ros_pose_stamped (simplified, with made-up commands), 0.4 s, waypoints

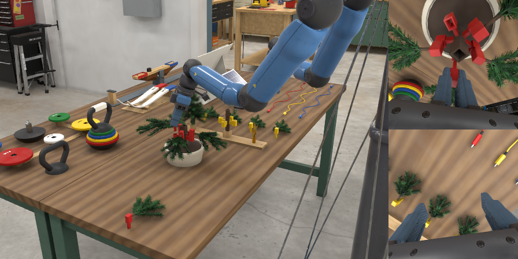R 495 -496 160, 13 0 -99, -67 -74 -9, 94. L 641 83 166, 27 22 -94, -62 78 0, 13. Base. Camera -234 1297 763, 50 -77 -39, -84 -54 -1
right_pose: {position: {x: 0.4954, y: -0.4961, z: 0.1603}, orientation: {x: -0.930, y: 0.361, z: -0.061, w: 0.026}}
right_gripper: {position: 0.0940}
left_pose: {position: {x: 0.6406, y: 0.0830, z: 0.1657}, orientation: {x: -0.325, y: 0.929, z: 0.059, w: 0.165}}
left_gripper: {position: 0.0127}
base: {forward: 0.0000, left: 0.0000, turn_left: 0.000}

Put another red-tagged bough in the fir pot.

right_pose: {position: {x: 0.4957, y: -0.4958, z: 0.1608}, orientation: {x: -0.930, y: 0.361, z: -0.061, w: 0.026}}
left_pose: {position: {x: 0.6396, y: 0.0833, z: 0.1554}, orientation: {x: -0.325, y: 0.930, z: 0.057, w: 0.163}}
left_gripper: {position: 0.0000}
base: {forward: -0.0001, left: -0.0003, turn_left: 0.000}
